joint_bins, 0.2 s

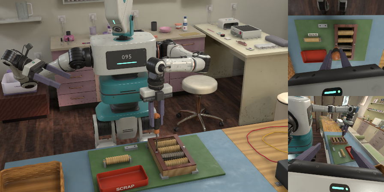R joints -39 57 79 122 -37 93 -50, 265 -317 354, 32 86 -40, 94 -32 7, 128. L joints 93 16 -79 78 90 -102 72, 506 60 211, 0 0 -100, -17 99 0, 30. Torso joints 380. Base. Camera 1748 -248 927, -89 18 -42, 21 98 -3

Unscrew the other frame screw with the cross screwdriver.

128 128 128 128 128 128 128 255 127 128 129 128 128 127 44 0 128 128 128 128
